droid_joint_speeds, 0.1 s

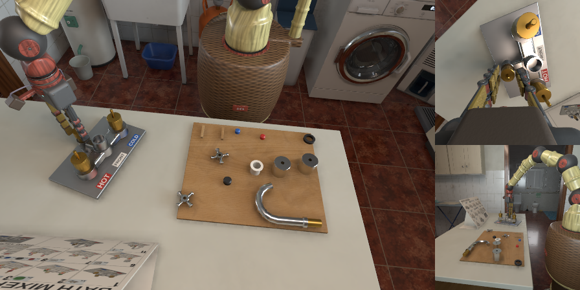R joints 46 29 27 73 0 52 168, 492 -478 99, -1 1 -100, 57 82 1, 38. Torso joints 205. Camera 952 -96 686, -60 1 -80, -5 100 5

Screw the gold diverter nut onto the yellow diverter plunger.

[0.00, -0.01, 0.00, 0.01, -0.01, 0.02, -0.17, 0.70, 0.000]
